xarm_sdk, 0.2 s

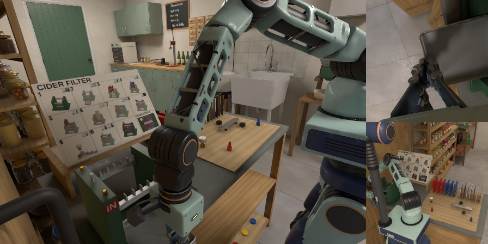R 226 527 39, 2 1 -100, 100 -2 2, 2. Base. Camera -2 723 486, 65 -66 -38, -72 -69 -4
arm.set_servo_cartesian([225.8, 526.7, 39.0, 178.8, -0.7, 89.0])
arm.set_gripper_position(13)
base.move(0.0, 0.0, 0.0)

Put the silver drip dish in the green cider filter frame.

arm.set_servo_cartesian([262.5, 526.6, 39.2, 178.3, -0.8, 89.0])
arm.set_gripper_position(0)
base.move(-0.2, 0.3, 0.0)
